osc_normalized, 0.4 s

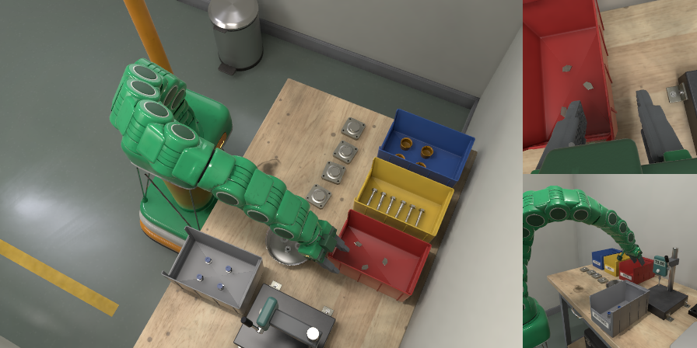R 711 -188 1064, 61 1 -79, 1 -100 0, 52. Camera 786 -539 2417, -24 32 -91, 89 46 -8

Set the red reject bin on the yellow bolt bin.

[0.039, 0.008, -0.030, -0.003, 0.002, 0.004, -0.10]
